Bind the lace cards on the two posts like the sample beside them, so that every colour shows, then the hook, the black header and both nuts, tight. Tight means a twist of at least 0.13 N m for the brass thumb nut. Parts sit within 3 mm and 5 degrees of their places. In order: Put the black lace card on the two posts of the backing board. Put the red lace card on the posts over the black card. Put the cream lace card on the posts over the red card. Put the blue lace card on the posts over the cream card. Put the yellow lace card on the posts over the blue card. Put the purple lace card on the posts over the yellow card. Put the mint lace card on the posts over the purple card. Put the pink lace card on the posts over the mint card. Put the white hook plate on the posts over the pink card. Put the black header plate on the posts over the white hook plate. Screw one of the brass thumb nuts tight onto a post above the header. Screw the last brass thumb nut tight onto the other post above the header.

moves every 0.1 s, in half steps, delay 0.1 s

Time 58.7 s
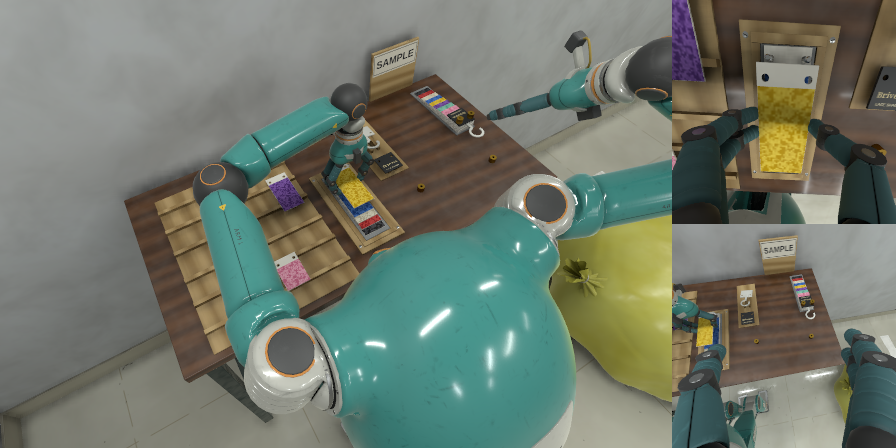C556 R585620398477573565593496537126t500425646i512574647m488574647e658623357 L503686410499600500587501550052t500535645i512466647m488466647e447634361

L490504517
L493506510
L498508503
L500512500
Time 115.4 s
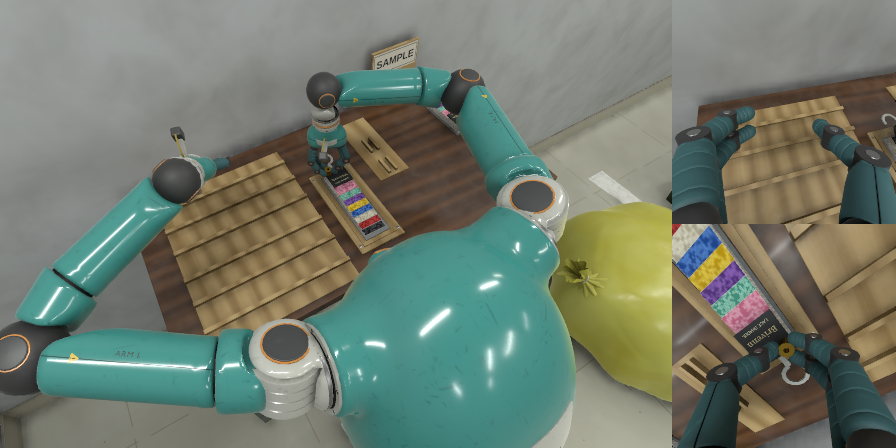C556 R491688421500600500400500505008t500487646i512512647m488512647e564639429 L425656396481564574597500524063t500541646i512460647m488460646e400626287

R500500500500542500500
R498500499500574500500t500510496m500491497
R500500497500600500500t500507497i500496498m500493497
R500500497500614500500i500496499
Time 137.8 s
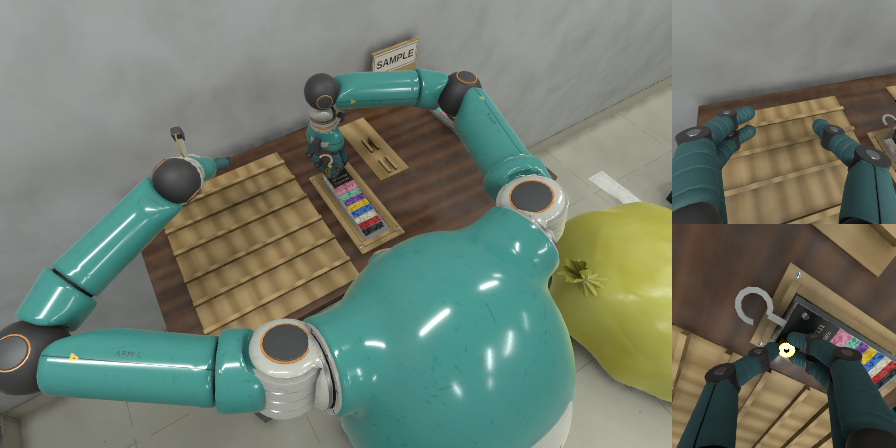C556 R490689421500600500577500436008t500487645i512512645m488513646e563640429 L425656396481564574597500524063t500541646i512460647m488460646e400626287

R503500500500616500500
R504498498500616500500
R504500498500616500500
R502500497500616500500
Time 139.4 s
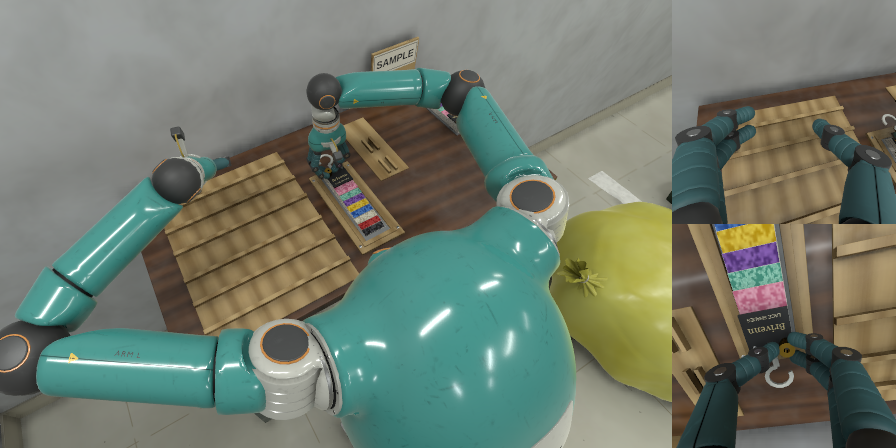C556 R491689421500600500408500460009t500487645i512512646m488513646e565640429 L425656396481564574597500524063t500541646i512460647m488460646e400626287

R500498500500442500500t500498500i500502500m500502500
R499496502500404500500i500503500m500503500
R497496500500386500500
R497496500500382500500i500501500m500501500
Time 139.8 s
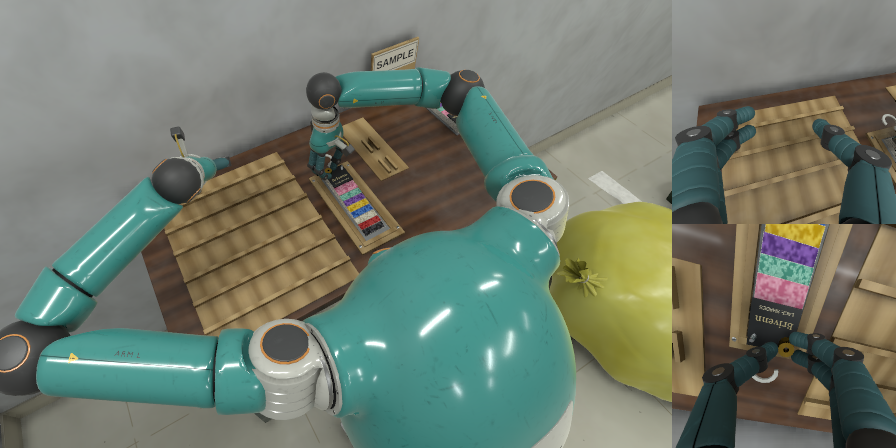C556 R491688421500600500448500414014t500484645i512515646m488516646e564639429 L425656396481564574597500524063t500541646i512460647m488460646e400626287

R497498500500382500500
R497500500500382500500
R497500500498382499500
R498500499498382499500t500500499
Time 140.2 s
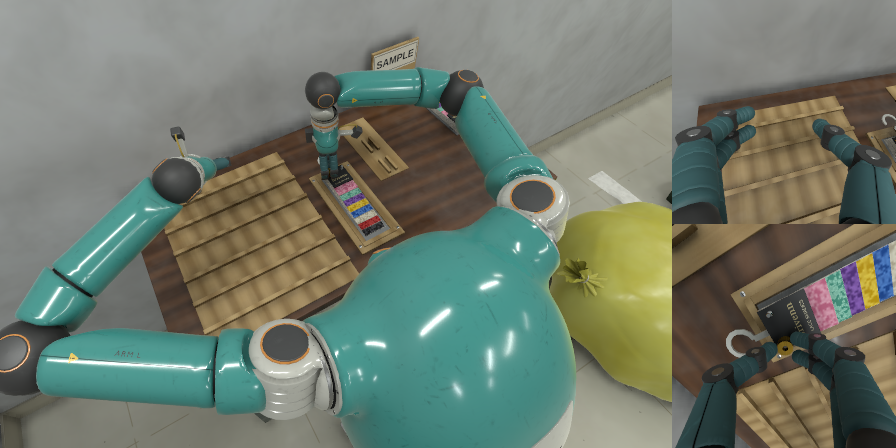C556 R490688421500600500534500406014t500484645i512515646m488516646e564639429 L425656396481564574597500524063t500541646i512460647m488460646e400626287

R498500499500382500500
R498500499500380500500
R500500497500380500500
R500500497499382502500
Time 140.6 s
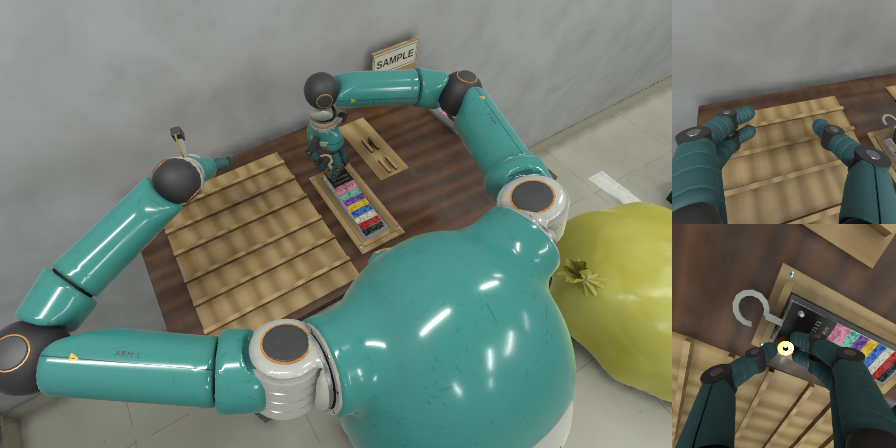C556 R490688421500600500594500467014t500484644i512515646m488516646e563640429 L425656396481564574597500524063t500541646i512460647m488460646e400626287

R500500497497382500500t500499501i500501500
R501500498498382499500
R501500498500382500500t500499501
R501500498500380500500t500499500
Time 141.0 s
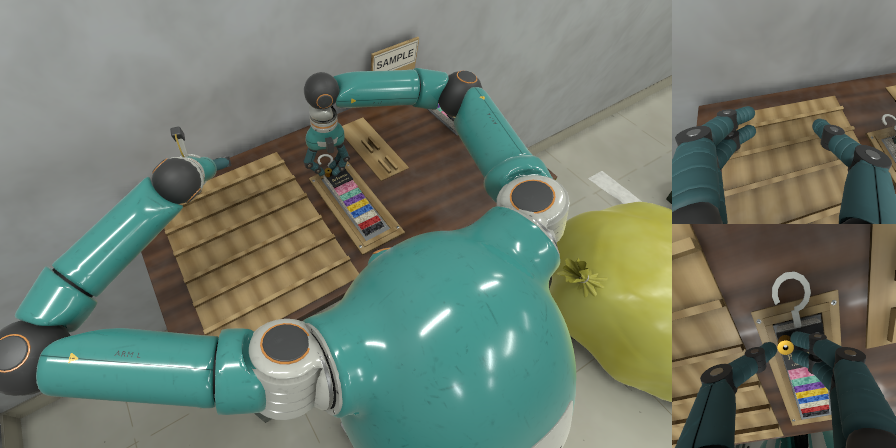C556 R490688420500600500585500552016t500483645i512516646m488516646e563640429 L425656396481564574597500524063t500541646i512460647m488460646e400626287

R501500498500380500500t500499500i500501500m500501500
R501500498500382500500
R503500500499382502500
R503500500497382500500
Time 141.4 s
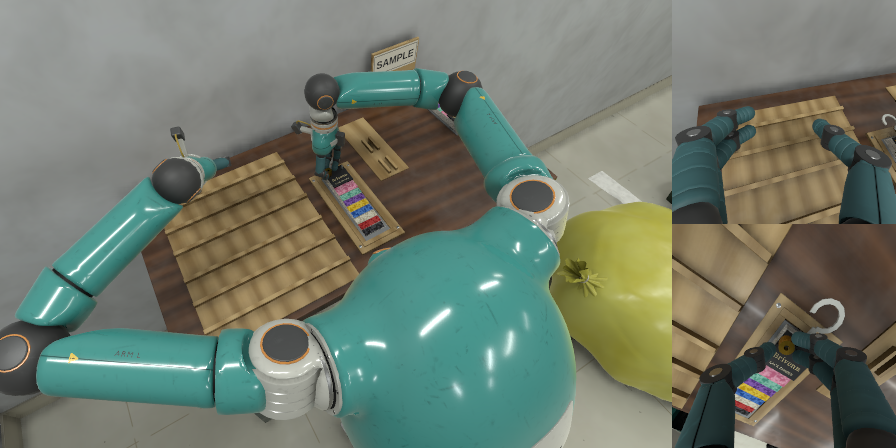C556 R490688420500600500513500599017t500482645i512517646m488517646e564640429 L425656396481564574597500524063t500541646i512460647m488460646e400626287

R503500500498382499500
R502500501500380500500
R502502501500380500500
R503502502500382500500
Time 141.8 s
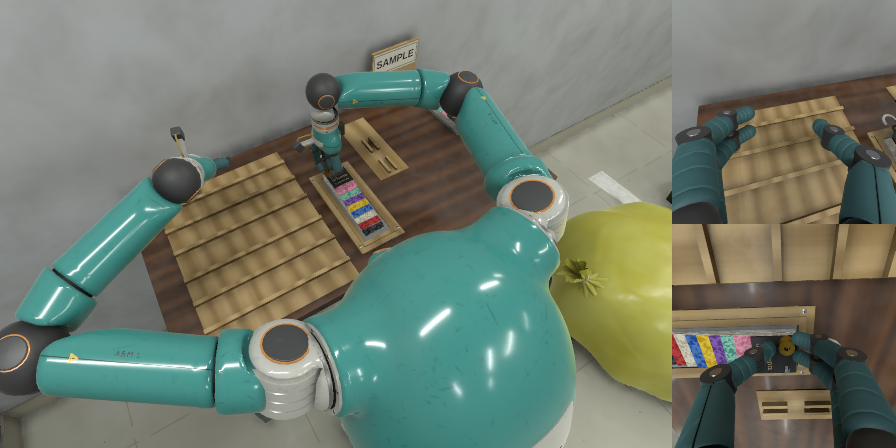C556 R491688420500600500431500572017t500482645i512517646m488517646e564640429 L425656396481564574597500524063t500541646i512460647m488460646e400626287

R503504502500382500500
R500504503500390500500
R499502502498430499500
hold
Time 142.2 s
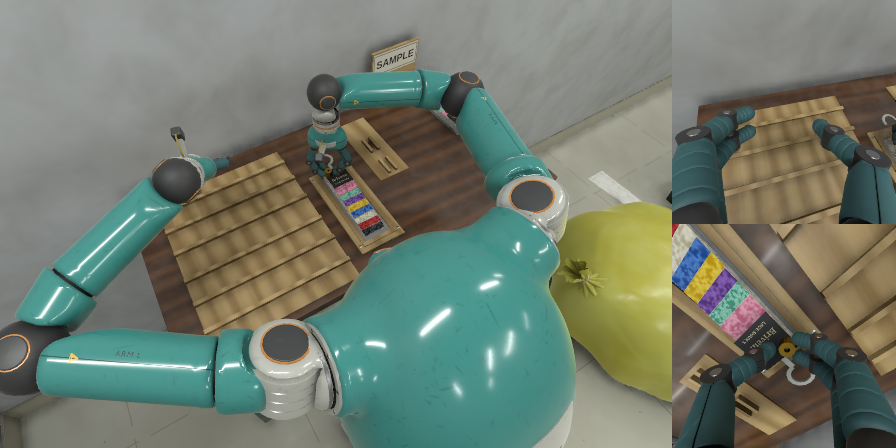C556 R491689421500600500400500507017t500482645i512517646m488517646e564640429 L425656396481564574597500524063t500541646i512460647m488460646e400626287

R500500500500496500500
hold
Rt500503500i500497500m500496500
R500500500500504500500t500504500m500495500
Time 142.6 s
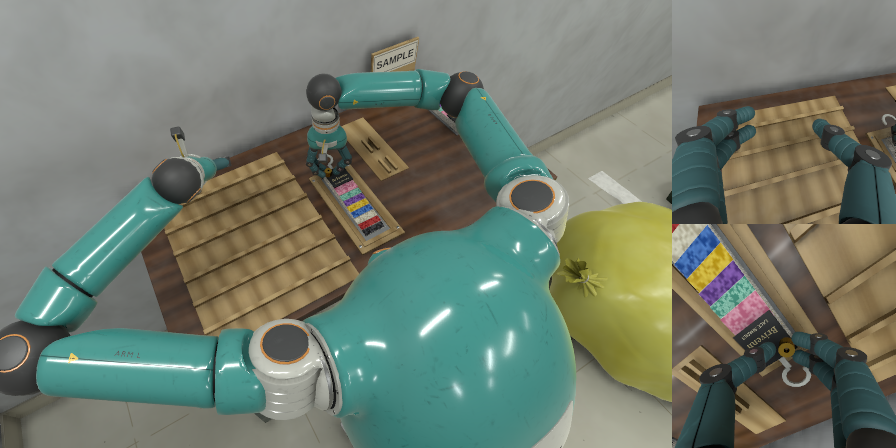C556 R491689421500600500400500505016t500483645i512516646m488517646e564640429 L425656396481564574597500524063t500541646i512460647m488460646e400626287

R500500500500506500500i500496500
R500500500500508500500t500504501i500496501m500499500
R501500498500510500500t500499501m500501500
R501500498500516500500t500504498i500498499m500496498
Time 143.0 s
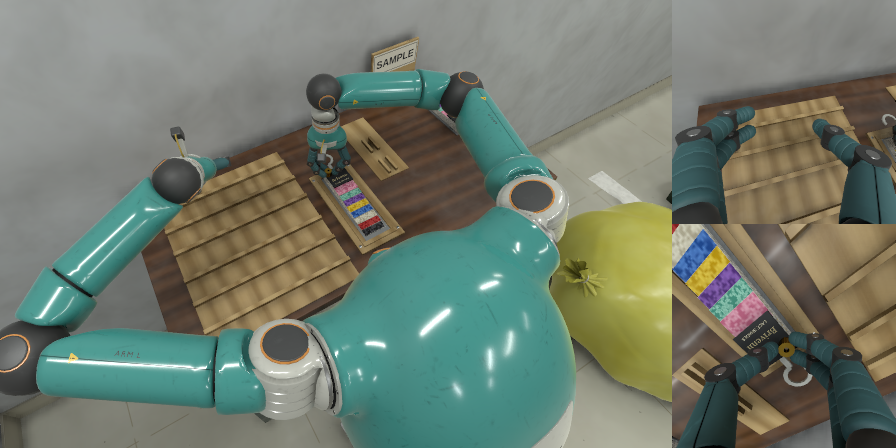C556 R491689421500600500401500511011t500486646i512513647m488515647e564640429 L425656396481564574597500524063t500541646i512460647m488460646e400626287

R500500500500526500500t500514493i500490495m500487495
R500500500500556500500t500524487i500483491m500480491
R500500497500586500500t500525485i500481490m500478490e500492500
R500498497500602500500i500483492m500478490
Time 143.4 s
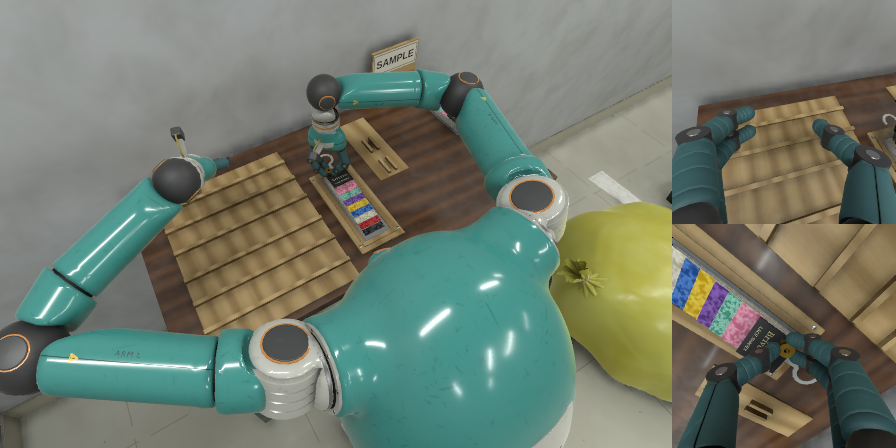C556 R491689420500600500413500550005t500489644i512510645m488513646e564640429 L425656396481564574597500524063t500541646i512460647m488460646e400626287

R498498499502604501500t500524487
R498500499502604501500t500523487
R498500499500606500500m500477489
R498500499500606500500
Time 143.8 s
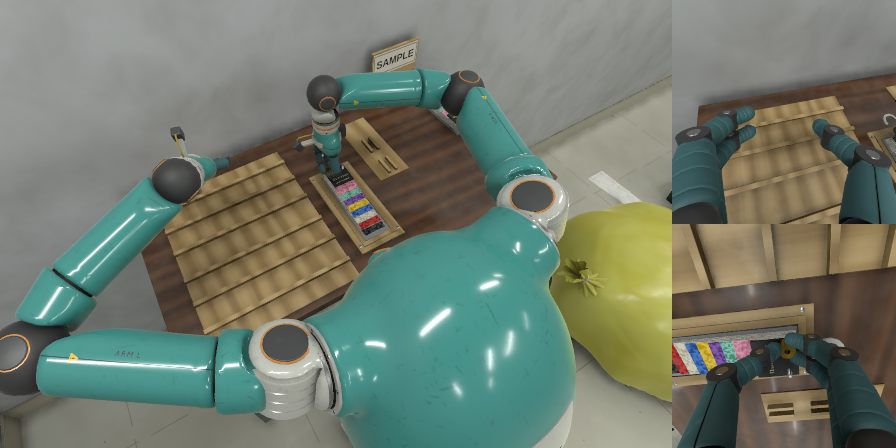C556 R490689420500600500474500596004t500489644i512509645m488513646e564640429 L425656396481564574597500524063t500541646i512460647m488460646e400626287

R498500499500604500500
R498500499500604500500
R498500499500604500500i500486494m500476489
R498500499500604500500
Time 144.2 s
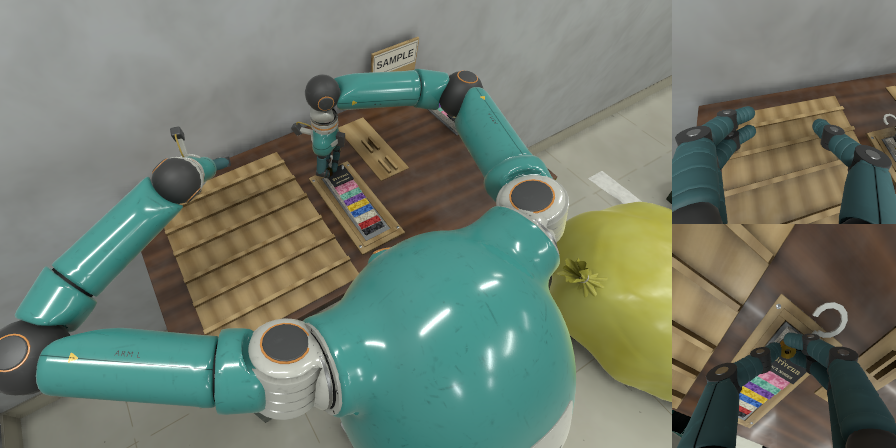C556 R490689421500600501549500587004t500490644i512508644m488513646e564640429 L425656396481564574597500524063t500541646i512460647m488460646e400626287

R501500498500606500500
R501500498500606500500
R503500500498604499500
R501500498500604500500
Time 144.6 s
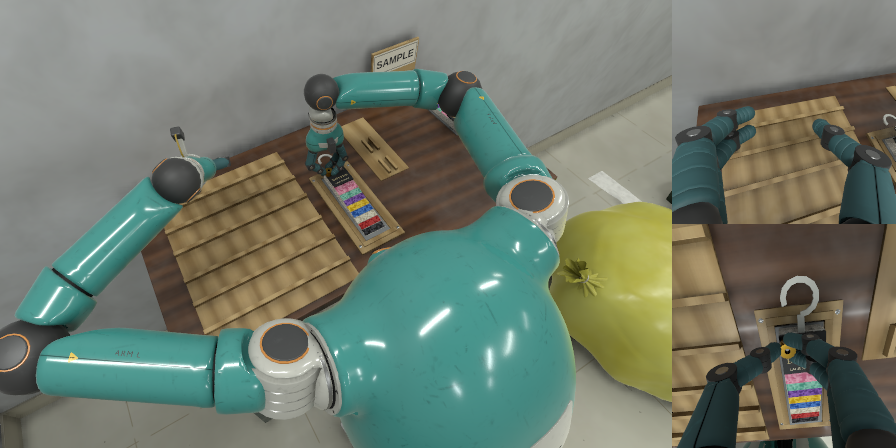C556 R489689421500600500596500526004t500489644i512507645m488513646e563640429 L424656396481564574597500524063t500541646i512460647m488460646e400626287

R502502497500602500500
R502502497500588500500
R502500497500572500500i500488494m500476488
R502500497500564500500
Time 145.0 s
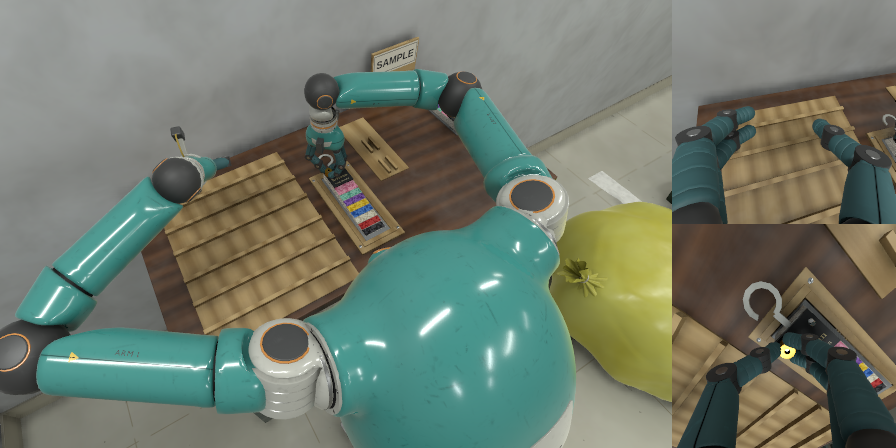C556 R490689422500600500592500461003t500489644i512507645m488513646e563640429 L425656396481564574597500524063t500541646i512460647m488460646e400626287

R502500497500562500500
R502500497500564500500
R502500497500564500500
R501500496500562500500
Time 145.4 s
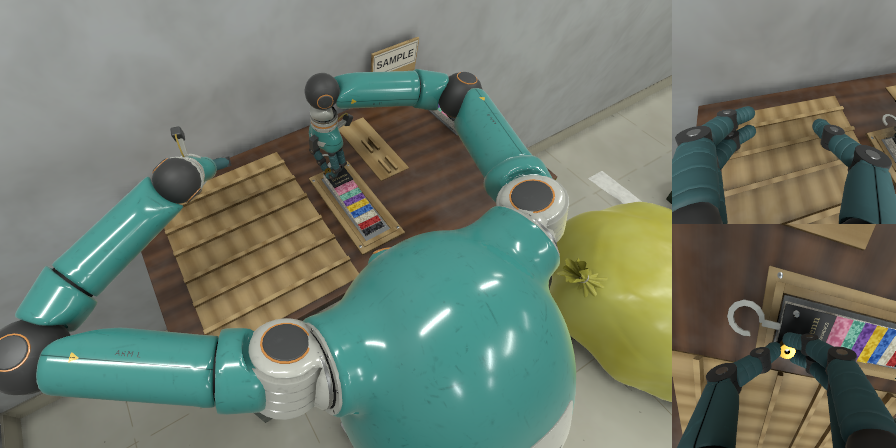C556 R490689422500600500564500423003t500489644i512507644m488513646e564641429 L425656396481564574597500524063t500541646i512460647m488460646e400626287

R501500496500560500500
R501500496500546500500i500490495m500475488
R501500496500530500500
R500500497500522500500
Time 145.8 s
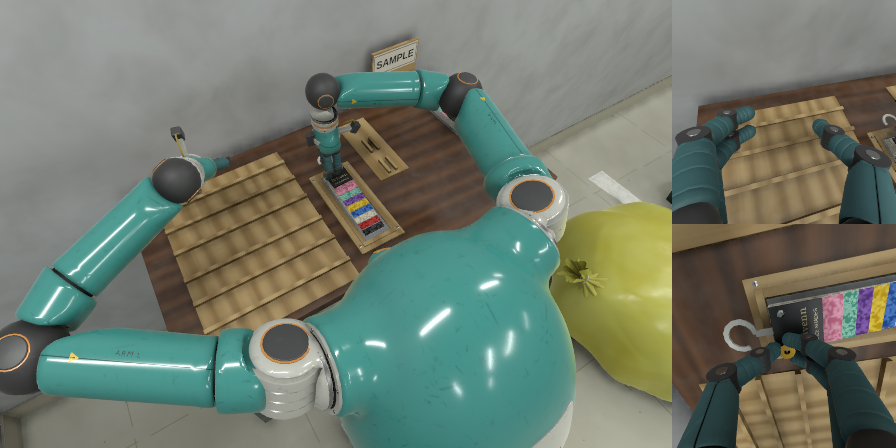C556 R490689422500600500534500406003t500489644i512506644m488513646e564641429 L425656396481564574597500524063t500541646i512460647m488460646e400626287

R500500497500520500500
R500500497500522500500
R501500498500522500500
R501500498500520500500
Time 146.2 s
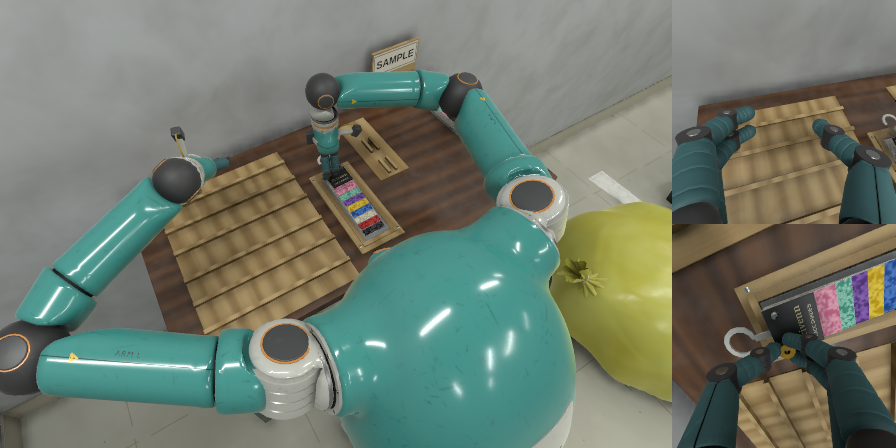C556 R490689422500600500519500402003t500489644i512506644m488513646e564641429 L425656396481564574597500524063t500541646i512460647m488460646e400626287

R500500497500520500500i500491496m500474486
R500500497500522500500
R501500498500522500500
R501500498500520500500
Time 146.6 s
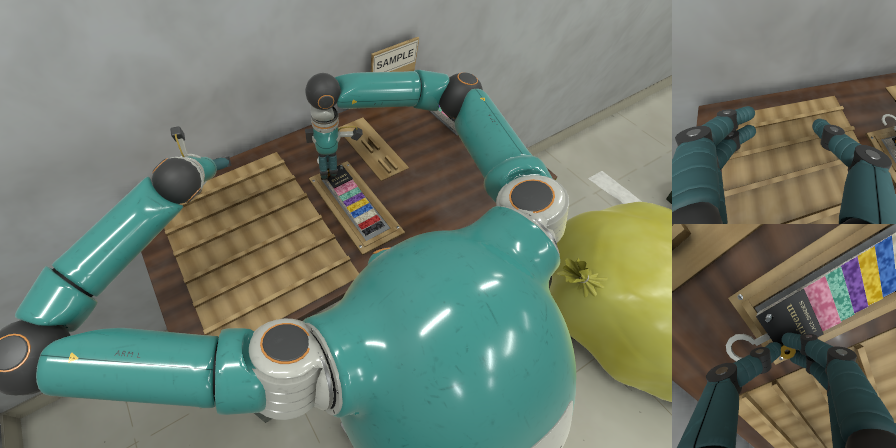C556 R490689422500600500503500400003t500489644i512506644m488513646e564641429 L425656396481564574597500524063t500541646i512460647m488460646e400626287

R501500498500520500500
R501500498500522500500i500492497
R501500498501522498500
R501500498501522498500
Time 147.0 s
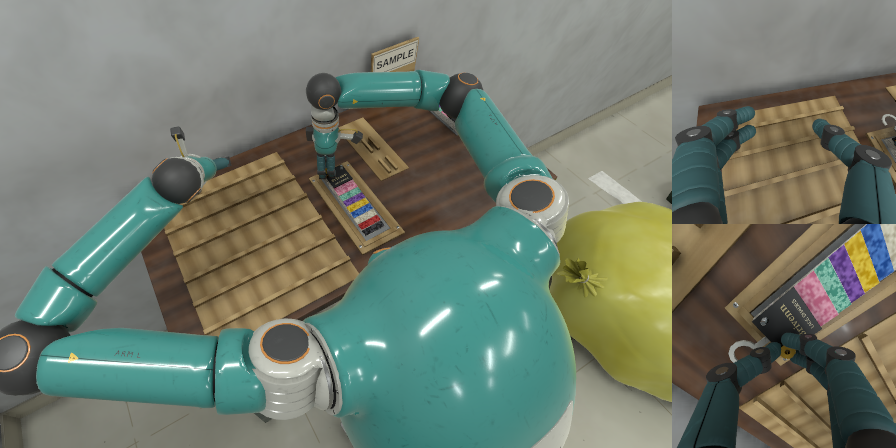C556 R490689422500600500487500401003t500489644i512505644m488514646e564641429 L425656396481564574597500524063t500541646i512460647m488460646e400626287

R500500500500500500500i500494497m500473485
hold
hold
hold
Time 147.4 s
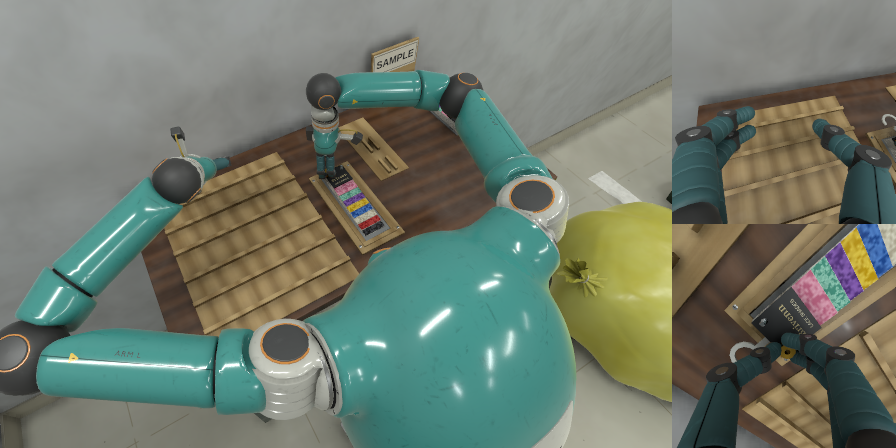C556 R490689422500600500488500401003t500489644i512505644m488514646e564641429 L425656396481564574597500524063t500541646i512460647m488460646e400626287

hold
R500500500500502500500
R500500500500516500500
R500500500500530500500
R501500498500534500500i500495498m500472485
R501500498500534500500
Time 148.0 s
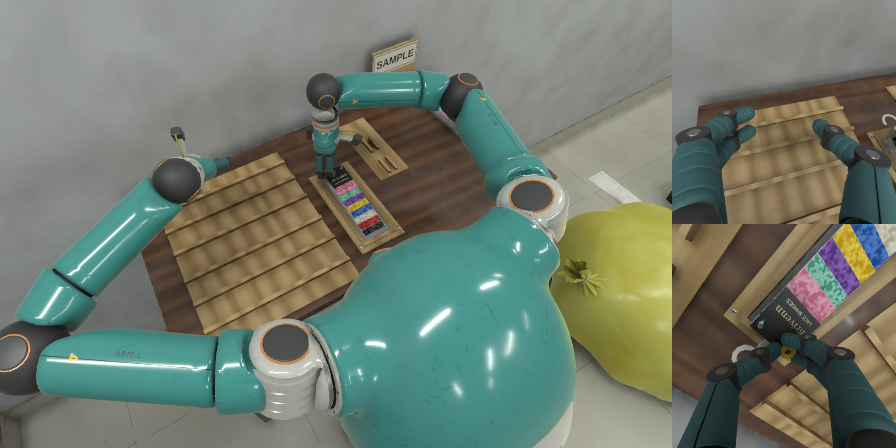C556 R491689422500600500474500403003t500490644i512505644m488514646e564641429 L425656396481564574597500524063t500541646i512460647m488460646e400626287

R500500500501526498500
R500500500501518498500i500497499m500471484
R498498499500514500500
R500500500500512500500
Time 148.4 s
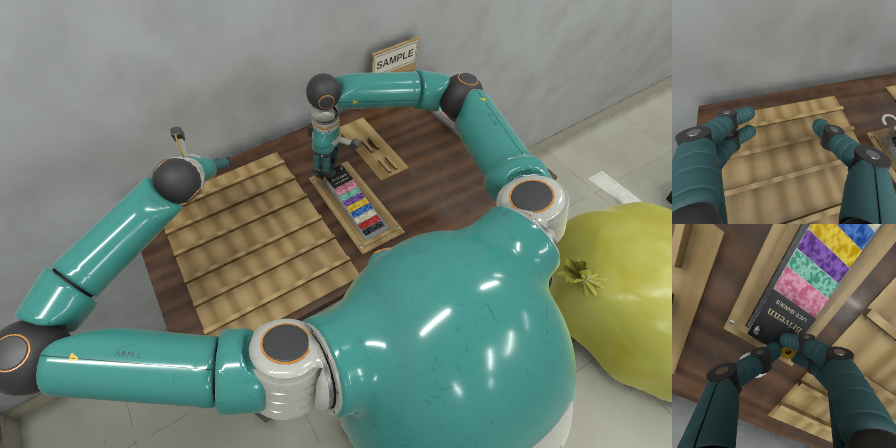C556 R491689421500600500457500410002t500490644i512504644m488514646e564641429 L425656396481564574597500524063t500541646i512460647m488460646e400626287

R500500500500510500500
R500500500500512500500t500522488i500499500
R500500500500522500500
R500500500500532500500
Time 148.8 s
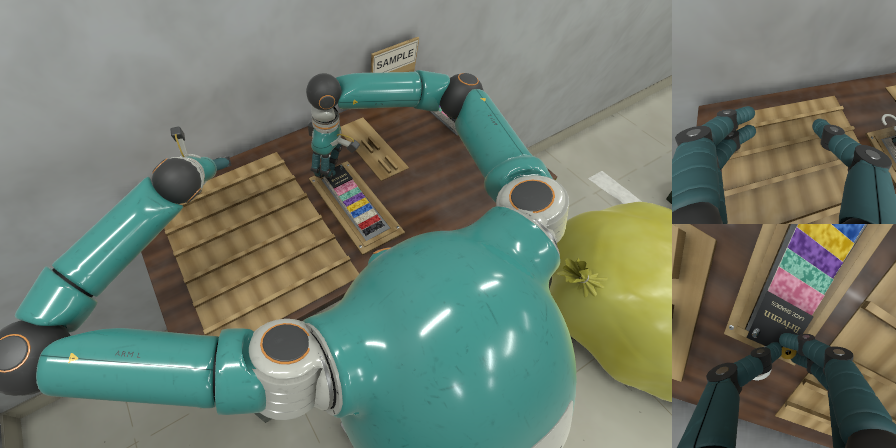C556 R491689421500600500449500414001t500490643i512503644m488514646e564641429 L425656396481564574597500524063t500541646i512460647m488460646e400626287

R500500500500536500500
R500500500500534500500m500469483
R500500500500520500500
Ri500501500m500469482
